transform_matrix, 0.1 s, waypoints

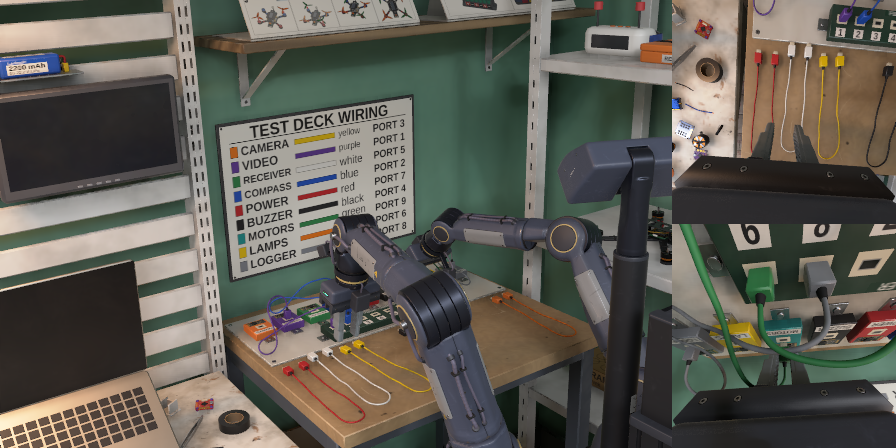R 743 -154 57, 68 0 -73, 0 100 0, 15. L 428 246 130, 21 0 -98, 0 -100 0, 27. Base. Camera -767 988 821, 81 -49 -32, -53 -84 -5
right matrix: -0.734 0.005 0.679 0.743 0.003 1.000 -0.004 -0.154 -0.679 -0.001 -0.734 0.057; gripper: 0.015
left matrix: 0.978 0.000 0.209 0.428 0.000 -1.000 0.001 0.246 0.209 -0.001 -0.978 0.130; gripper: 0.027
base: 0.000 0.000 0.000

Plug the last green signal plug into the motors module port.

right matrix: -0.734 0.007 0.679 0.742 0.006 1.000 -0.004 -0.154 -0.679 0.001 -0.734 0.037; gripper: 0.000
left matrix: 0.978 -0.015 0.207 0.427 -0.014 -1.000 -0.002 0.246 0.207 -0.001 -0.978 0.130
